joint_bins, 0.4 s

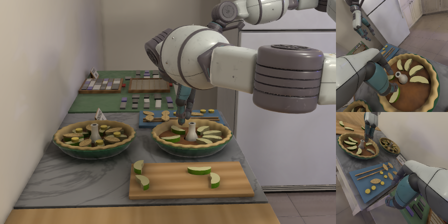R joints 60 108 -29 113 117 -46 -22, 595 -529 144, 0 0 -100, 87 49 0, 27, tips 21 25 153, 22 91 155, 9 55 93. L joints 130 18 -93 86 123 -64 -53, 698 -170 100, 1 1 -100, 40 92 1, 17, tips 21 -32 153, 23 -84 155, 9 -55 91. Torso joints 291. Camera 825 1078 513, -6 -95 -30, -100 6 0

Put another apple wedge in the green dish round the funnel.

129 128 128 128 129 128 127 58 128 128 128 128 128 128 128 128 128 131 176 123 163 123 138 142 36 128 128 128 128 128 128 128 129 129 127
